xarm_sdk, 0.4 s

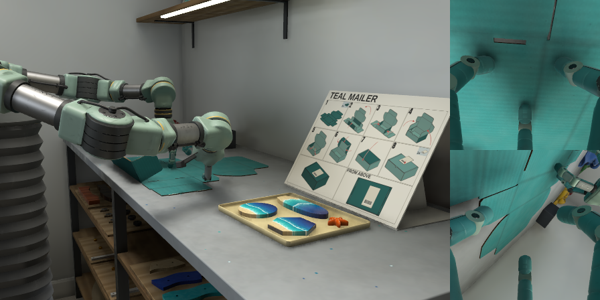R 630 -189 68, 26 85 -47, 13 45 88, 80, tips 0 -48 146, 42 24 146, -41 24 147. L 602 72 17, 0 0 -100, 83 56 -1, 76, tips 0 46 146, 40 -23 146, -40 -23 146. Base. Camera 83 -1383 330, 45 88 -18, 89 -46 0
right.set_servo_cartesian([629.9, -189.1, 68.4, 117.8, 0.2, 162.9])
right.set_gripper_position(479)
right.move_thumb(0.0, -48.1, 146.2)
right.move_index(41.7, 24.2, 146.3)
right.move_middle(-41.4, 23.9, 146.8)
left.set_servo_cartesian([602.1, 72.0, 17.4, -179.6, 0.0, 124.3])
left.set_gripper_position(455)
left.move_thumb(0.0, 45.8, 146.1)
left.move_index(40.4, -22.9, 146.5)
left.move_middle(-39.9, -22.9, 146.5)
base.move(0.0, 0.0, 0.0)

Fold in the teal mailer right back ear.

right.set_servo_cartesian([654.9, -189.5, 50.1, 118.2, -0.1, 159.6])
right.set_gripper_position(482)
right.move_thumb(0.0, -48.3, 146.2)
right.move_index(42.1, 24.3, 146.3)
right.move_middle(-41.5, 24.2, 146.5)
left.set_servo_cartesian([600.9, 72.3, 5.0, -180.2, -0.1, 124.6])
left.set_gripper_position(461)
left.move_index(36.2, -25.9, 147.7)
left.move_middle(-42.8, -24.9, 148.5)
base.move(0.2, 0.0, 0.0)
